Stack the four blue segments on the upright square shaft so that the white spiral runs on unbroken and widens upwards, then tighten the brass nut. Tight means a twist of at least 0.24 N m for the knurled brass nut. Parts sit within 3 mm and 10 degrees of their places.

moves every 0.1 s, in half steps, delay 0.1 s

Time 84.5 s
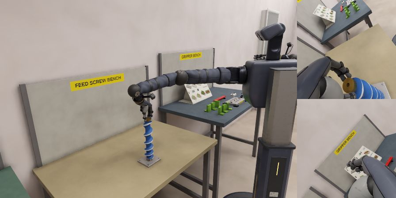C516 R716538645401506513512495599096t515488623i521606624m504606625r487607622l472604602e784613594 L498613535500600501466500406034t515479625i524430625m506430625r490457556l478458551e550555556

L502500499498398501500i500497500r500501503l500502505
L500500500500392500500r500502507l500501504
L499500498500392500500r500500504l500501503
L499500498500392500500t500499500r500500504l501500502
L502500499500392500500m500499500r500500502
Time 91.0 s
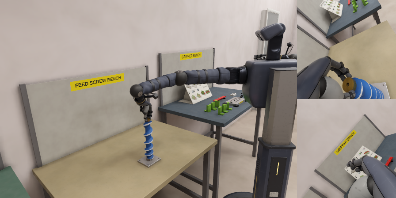C516 R717538645401506513512495599096t515488623i521606624m504606625r487607622l472604602e785613594 L498613534500600500465500406028t516475624i524433625m506432625r490457555l478458551e550557554

L498500501500474500500t500502500i500497500m500497500
L500500500500442500500t500503500i500496500m500496500
L501502502500414500500t500504500i500494500m500495500r500501502l500501501
L501500502500400500500t500504500m500496500r500502504l500502504
L502498499497398499500r500504505l501503504
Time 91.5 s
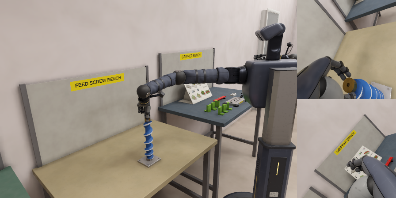C516 R716538645401506513512495599096t515488623i521606624m504606625r487607622l472604602e785613594 L498613535500600500523500403038t515480624i524426625m506427625r490458557l478459552e550558568

L501498497497398499500t500501500r500502506l501501505e514524586
L500500500500398500500
L500502500500398500500i499500500l500500503
L502500499500398500500r500500502
L502500499498398501500r500500502l500500502e536530589
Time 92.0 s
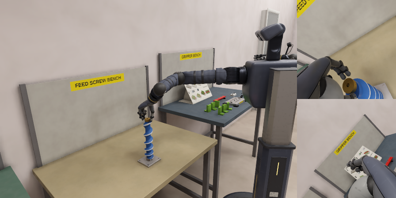C516 R716538645401506513512495599096t515488623i521606624m504606625r487607622l472604602e785613595 L498613535500600500592500461040t515481624i524426625m506426625r490460563l478461558e555564591

L503500501498396501500r500500502
L500500500499396498500r500500502
L500500500499398498500l501500501
L500502500497404499500
L498502501497408499500e526478542
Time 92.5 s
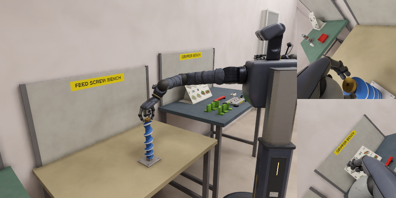C516 R716538645401506513512495599096t515488623i521606624m504606625r487607622l472604602e785613594 L498613535500600501586500551040t515481624i523426625m506426625r490460566l479461559e565569609

L498500501499412498500e515468527
L498498501500416500500
L497498499497418499500
L498500501499414498500
L500502500499408498500
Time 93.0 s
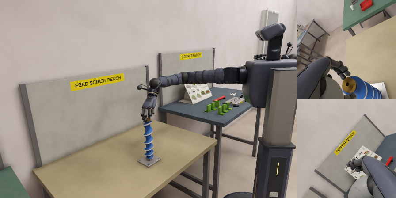C516 R717538645401506513512495599096t515488623i521606624m504606625r487607622l472604602e785613594 L498613535500600501524499597040t515481624i523426625m506426625r490460566l479461560e566568611

L499502498499402498500
L499500498500398500500
L499498498500396500500
L499498498502400499500
L501498497502424499500
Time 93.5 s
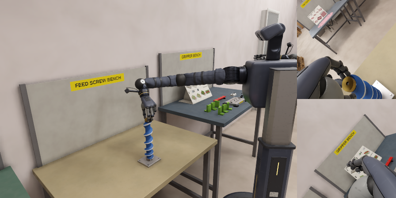C516 R716538645401506513512495599096t515488623i521606624m504606625r487607622l472604602e785613594 L498613535499600499438500579040t515481624i523426625m506426625r490460566l479461560e555566591

L501498497500452500500
L500500500502476499500
hold
hold
Lt500496500i500504500m500504500
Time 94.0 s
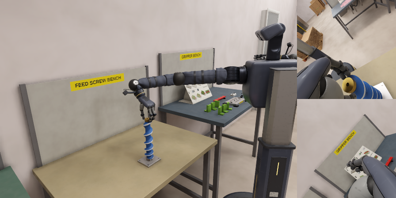C516 R717538645401506513512495599096t515488623i521606624m504606625r487607622l472604602e785613594 L498613535500600500422500562040t515481624i523426625m506426625r490460566l479461560e552563583

L500500500t500488500i500512500m500512500
hold
Lt500499500i500501500m500500499
Lt500495498i500500499m500501498r500500498l500500499
Lt501489496i499503498m500503497r500500497l500500497
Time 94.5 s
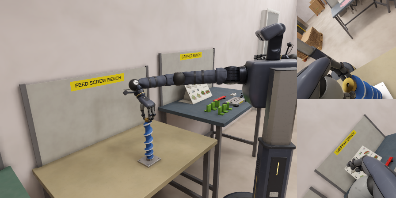C516 R717538645401505513512495599096t515488623i521606624m504606625r487607622l472604602e785613594 L498613534500600500422500563030t515476625i524431626m506431625r490460566l479461559e552563583

L498500501500506500500t501487496i499505498m500505498
L500500500500544500500t501488497i499508498m500507498r500500497l501500497
L502500499501584502500r500500497
L501498502499604503500l501499498
L501498502498608501500i499506499r500500497l500500498e551524595
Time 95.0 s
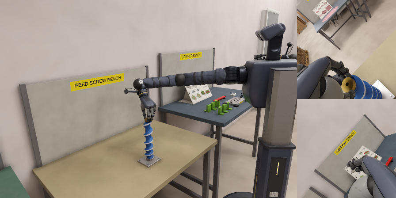C516 R717538645401506513512495599096t515488623i521606624m504606625r487607622l472604602e785613594 L498613535499600501462499592027t516474624i524432625m506432625r490460561l479460555e559569599

L500500500498606501500
L499498498498602501500r500499497l500500498
L500498500498594501500
L500500500498588501500
L499500498498584501500t500488497r500499498l500499498
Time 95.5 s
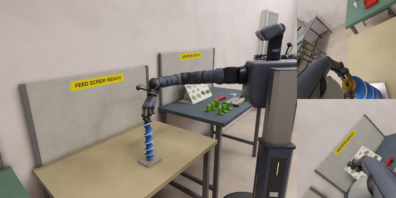C516 R717538645401506513512495599096t515488623i521606624m504606625r487607622l472604602e785613594 L498613535500600501549499587027t516474624i524432625m506432625r490459558l479460553e567566612

L499500498498584501500e493502490
L499500498500586500500e484514476
L497500499500594500500r499499499l500499499
L498500501500600500500
L498500501500604500500
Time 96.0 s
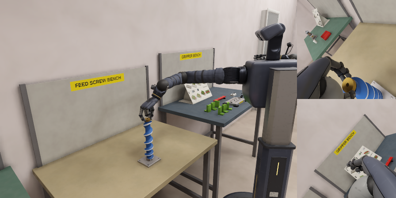C516 R717538645401506513512495599096t515488623i521606624m504606625r487607622l472604602e785613594 L498613535500600500597500524027t516475624i523433625m506433625r490458556l478458551e562565605

L498500501502608499500
L498500501502610499500
L498500501502610499500
L498500501504610499500t498486497m500504499r500499500
L498500501504610499500
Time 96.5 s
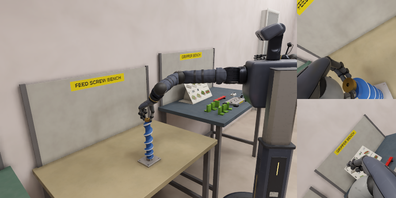C516 R717538645401505512512495599096t515488623i521606624m504606625r487607622l472604602e785613594 L498613535501600499574499433027t517475624i524433625m506433624r490458556l478458551e552561582

L498500501502610499500
L498500501502610499500
L498500501502610499500
L498500501501610497500
L499500503501582497500t496487497
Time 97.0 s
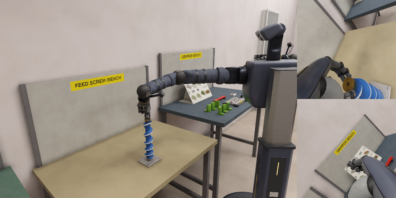C516 R717538645401505512512495599096t515488623i521606624m504606625r487607622l472604602e785613594 L498613534500600500484500401026t517474624i524432625m506433625r490457556l478458551e550557558

L501500502500540500500
hold
L499500503499502498500
hold
hold
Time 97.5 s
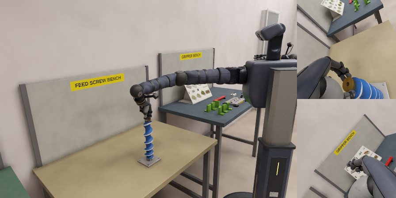C516 R717538645401505513512495599096t515488623i521606624m504606625r487607622l472604602e785613594 L498613534500600500467500406027t516474624i524432625m506432625r490457556l478458551e550557554

Lt497489497
Lt499495498i500503499m500503499
L499500503499496498500t500501500i500499500m500499500
L499500503499488498500t500501500i500498500m500498500
L501500502499474498500t500502500i500497500m500497500
L501500502500442500500t500503500i500496500m500496500
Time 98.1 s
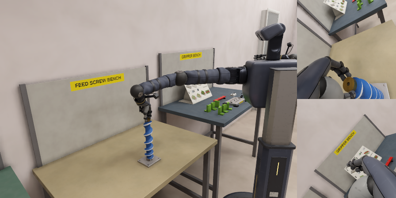C516 R716538644401506513512495599096t515488623i521606624m504606625r487607622l472604602e785613594 L498613534500600500476500403031t516476624i524430625m507430625r490457556l478458551e550557556

L501500502500412500500t500505500m500496500r500501502l500501502
L503498501499398498500t500505500m500497500r500501504l500501503
L504498499499396498500t499503500r500503505l501502506
L502500499500396500500t499501500r500501506l501501503e515520588
L502500499498398501500r500500504l500500502
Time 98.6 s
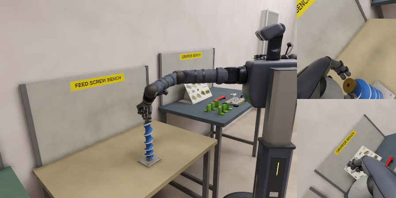C516 R717538645401506513512495599096t515488623i521606624m504606625r487607622l472604602e785613594 L498613535501600501560500420040t515481624i524426625m507426625r490460561l479460556e551560577

L502500499498398501500r500500504l500500502
L500500500500396500500r500500502e530528589
L500500500500396500500r500500502
L502500499499396498500l500500502
L503500501499396498500r500500501
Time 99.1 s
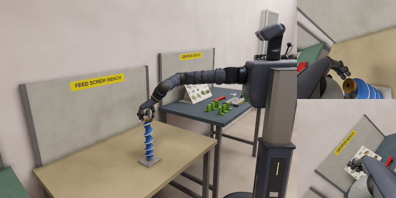C516 R717538645401506513512495599096t515488623i521606624m504606625r487607622l472604602e785613595 L498613534500600501600500503040t515481624i524426625m507426625r490459565l478460558e559566600

L500502500499398498500
L498500501497406499500l501501501e533494553
L500500500497412499500e522470537
L498500501497416499500
L498500501497418499500
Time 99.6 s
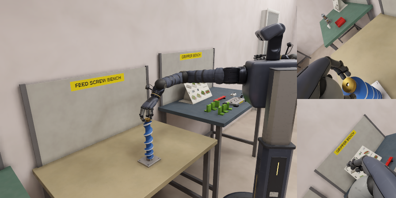C516 R717538645401506513512495599096t515488623i521606624m504606625r487607622l472604602e785613594 L498613535499600501563499578040t515481624i524426625m507426625r490460566l479461560e566564613

L498500501499418498500
L498500501499412498500
L499500498499406498500
L499500496499402498500
L499500496500398500500
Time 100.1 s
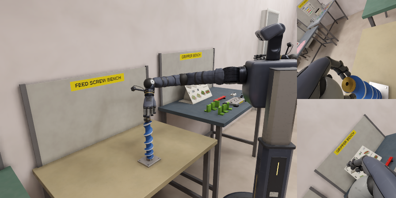C516 R716538645401506513512495599096t515488623i521606624m504606625r487607622l472604602e785613594 L498613535499600500486500599040t515481624i524426625m507426625r490460566l479461560e562569605

L499500498500396500500
L500500500502398499500
L502498499502418499500
L501496497502446499500
L502498499502472499500
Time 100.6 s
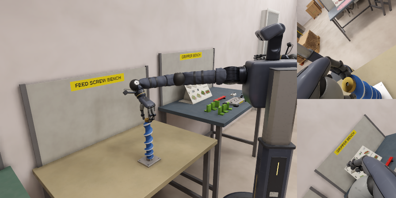C516 R716538644401506513512495599096t515488623i521606624m504606625r487607622l472604602e785613594 L498613534500600499420500561040t515481624i524426625m507426625r490460566l479461560e552563582

hold
hold
Lt500498500i499503500m500502500
Lt500489500i499511500m500511500
Lt500488500i500511500m500512500
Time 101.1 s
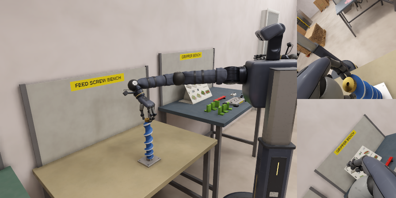C516 R716538645401506513512495599096t515488623i521606624m504606625r487607622l472604602e785613594 L498613535500600499418500557034t515478624i524430626m507429625r490460566l479461560e552562580

Lt500490500i500505500m500505500
R500500500 Lt500498499i500502499m500501499
Lt501492497i499503498m499503497r500500498l500499498
L498500501500502500500t501487496i499507498m499506497r500500497l501500497
L498502501500536500500l501500497
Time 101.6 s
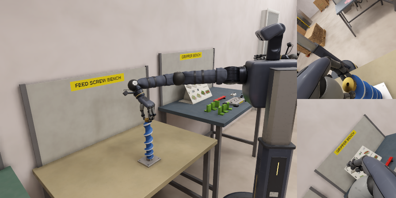C516 R716538645401506513512495599096t515488623i521606624m504606625r487607622l472604602e785613594 L498613535500600499418500557028t515474624i524432625m506431625r490460564l479461558e552562580

L500500500500578500500t501487497i499509498m500508498r500500497l501500497
L501498502500602500500r500500497e550536619
L501500502500608500500l500500498
L501500502500608500500r500500497l500500498
L500498500498606501500
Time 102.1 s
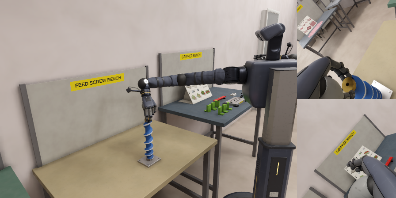C516 R716538645401506513512495599096t515488623i521606624m504606625r487607622l472604602e784613595 L498613535500600501489499599027t515474624i524433625m506432625r490460560l479461554e562569605

L500500500498598501500r500499497l500499498
L499500503498590501500
L499500503498584501500
L500500500498580501500r500499498l500499499e501482504
L500500500500580500500e491516486
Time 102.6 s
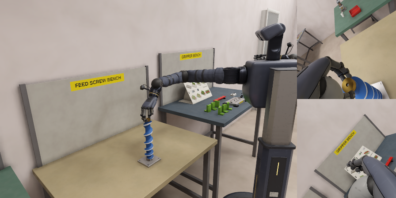C516 R717538644401505513512495599096t515488623i521606624m504606625r487607622l472604602e784612594 L498613535500600500565500576027t515475624i524433625m506432625r490459557l479459552e566564613

L500500500500584500500e485536473
L500500500500594500500t500488497i499506498m500506498r499499499l500499499
L500500500501602502500i499507498
L500500500503608501500t500490498i499505499m500504498r499499499
L499500498502610499500t500489497m500505498
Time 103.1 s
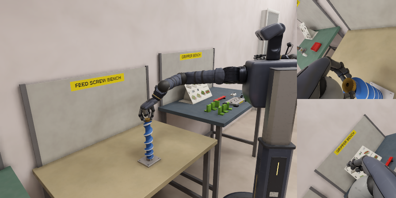C516 R717538645401506513512495599096t515488623i521606624m504606625r487607622l472604602e784613594 L498613535500600500600500499027t515475624i524434625m506433625r490458556l478458551e559566600

L497500499502610499500t501487497i499506499r500499500
L498500501502610499500t500486496i499507498m500506498
L500500500502610499500
L500500500502610499500t499485496
L498500501502610499500
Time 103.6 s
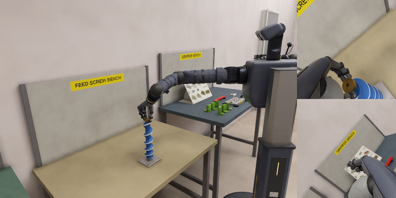C516 R717538645401505513512495599096t515488623i521606624m504606625r487607622l472604602e784613594 L498613535501600500553500415027t516476624i524434625m506433625r490457556l478458551e551559576

L498500501502610499500
L498500501500610500500
L498500501500596500500
L498498501500556500500
L498498501500520500500
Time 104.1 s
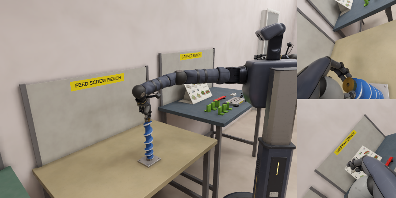C516 R716538644401505512512495599096t515488623i521606624m504606625r487607622l472604602e784613594 L498613534500600500473500404027t516475624i524433625m506433625r490457556l478458551e550556556

hold
hold
Lt498491498i499505499m500503499
L498500501499496498500t500498500i500501500m500501500
L498500501499486498500t500501500i500499500m500499500
L498500501498472501500t500502500i500498500m500498500
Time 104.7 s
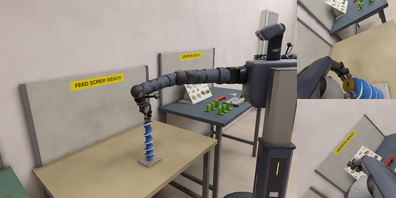C516 R716538644401506513512495599096t515488623i521606624m504606625r487607622l472604602e784612594 L498613534501600501473501404029t516476624i524432626m506432625r490457556l478458551e550556555

L501500502497442499500t500503500i500496500m500496500
L501500502499414498500t500504500i500496500m500496500
L502500499500398500500
L502500499498396501500t499501500i500497500m500497500r500502502l501502502
L502500499498396501500r500503504l500501503e515530589
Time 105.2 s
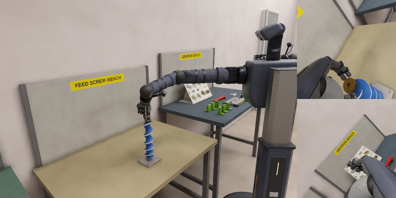C516 R716538645401506513512495599096t515488623i521606624m504606625r487607622l472604602e785612594 L498613535500600501540500408038t516480624i524427626m506428625r490457556l478458551e550559574

L500500500500396500500t499500500r500502506l501502506
L502502499500396500500l500500504
L501500502499396498500i499500500r500500503l500500502
L502500499499396498500r500500502l500500502
L502500499500396500500r500500502
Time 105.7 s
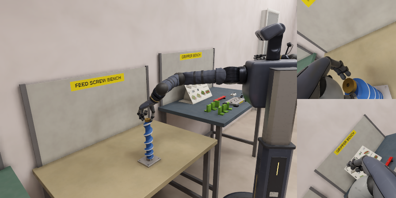C516 R716538645401506513512495599096t515488623i521606624m504606625r487607622l472604602e785612594 L498613535500600501598500480039t516480624i524426626m506426625r490460562l478460556e558566597

L500500500498398501500r500500502
L501500502497400499500r500500502l500500501
L501502502499406498500r500500502e529492545
L498500501499414498500e518472532
L497500499497418499500l501501501
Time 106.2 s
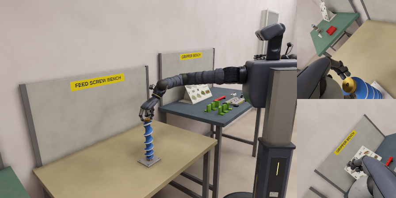C516 R716538645401506513512495599096t515488623i521606624m504606625r487607622l472604602e785613594 L498614535499600501576500565039t516480624i523426626m506426625r490460565l478460558e566566612

L498500501497418499500
L498500501499416498500
L498500501499410498500
L499500498499402498500
L499500498499398498500
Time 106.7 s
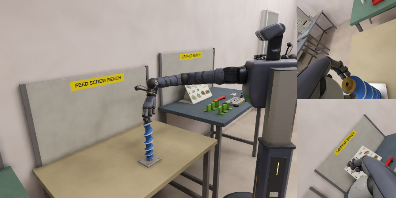C516 R716538645401506513512495599096t515488623i521606624m504606625r487607622l472604602e785613594 L498614535499600500508500600039t515480624i523426626m506426625r490460566l479461559e564570607

L499500496500396500500
L499500498500396500500
L501500497502396499500
L501498497502418499500
L501496497502446499500
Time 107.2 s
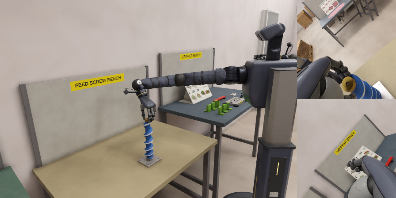C516 R716538645401506512512495599096t515488623i521606624m504606625r487607622l472604602e785613594 L498614535499600498424501565039t516480624i523426626m506426625r490460566l479461559e552563583

L502498499504472501500
hold
hold
L498500501500500500500t499498500i500503500m500503500
Lt499490500i500512500m500511500
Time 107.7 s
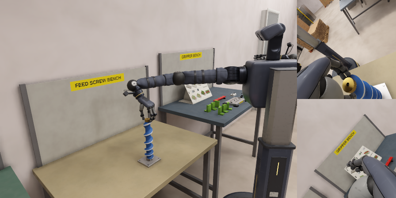C516 R716538645401506513512495599096t515488623i521606624m504606625r487607622l472604602e785613594 L498613535499600500414500551039t515480624i523426626m506426625r490460566l479461559e551561577

Lt500489500m500512500
Lt500499500i500501500m500501500
L501500502t501497499i500500499m500501498r500500499l500500499
Lt501490497i499502498m500503497r500500497l500500497
L498500501500504500500i499504498l501500497
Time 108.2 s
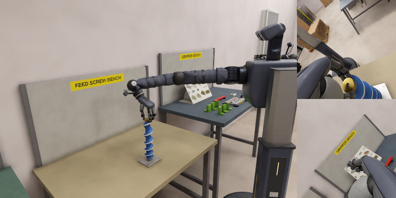C516 R716538645401506513512495599096t515488623i521606624m504606625r487607622l472604602e785613594 L498613534499600499414500551029t515475624i524432626m506431625r490460566l479461559e551561577

L500500500500534500500i499506498m500506498r500500497
L502500499500574500500r500500497l501499498
L501498502500600500500m500506499l501500498
L501498502500608500500m500505499r500500497l500500498e552534612
L500500500498610501500t500490498i500506499m500506499r500500497l500500498
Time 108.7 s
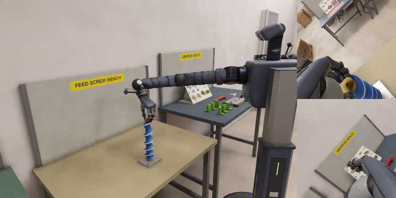C516 R716538645401506513512495599096t515488623i521606624m504606625r487607622l472604602e785613594 L498614535499600501453499588027t515474624i523432625m506431625r490460561l479460555e559569599

L500500500498610501500t500488497i499507499m500507498l500500498
L500498500498602501500t500487497r500499497l500499498
L500500500498592501500i499506499
L500500500498586501500l500499499
L500500500498582501500r500499499l500499499e502476508
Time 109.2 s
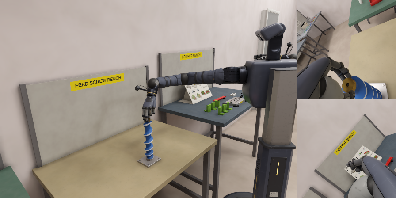C516 R716538645401506513512495599096t515488623i521606624m504606625r487607622l472604602e785613594 L498614535499600501542499591026t515474624i524433625m506432625r490459557l479460552e567566612

L499500498498582501500e492506488
L499500498500586500500
L499500498500592500500r499499499l500499500e473502460
L500500500500598500500
L500500500500606500500
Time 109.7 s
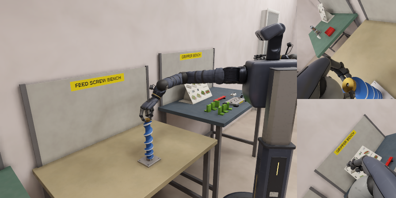C516 R717538645401506513512495599096t515488623i521606624m504606625r487607622l472604602e785613594 L498614535500600500594500534026t515474624i524433625m506433625r490458556l478458551e562566605

L497500499502610499500
L497500499502610499500
L498500501502610499500
L498500501502612499500t498486496m500505498r500499500
L498500501502612499500
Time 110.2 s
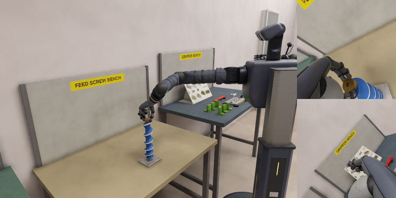C516 R717538645401505513512495599096t515488623i521606624m504606625r487607622l472604602e785613594 L498614535500600499580499440027t516475624i524434625m506433625r490458556l478458551e552561582

L500500500502610499500
L498500501501610497500
L498500501501612497500
L500500500502598499500
L500500500502558499500
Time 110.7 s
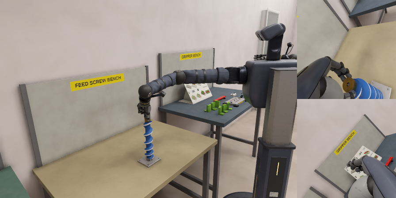C516 R717538645401505512512495599096t515488623i521606624m504606625r487607622l472604602e785613594 L498614534500600500493500400026t516474624i524433625m506433625r490457556l478458551e550557559

hold
Lt497487497
hold
L498500501t498491498i499504499m500504499
Lt500498500i500501500m500501500
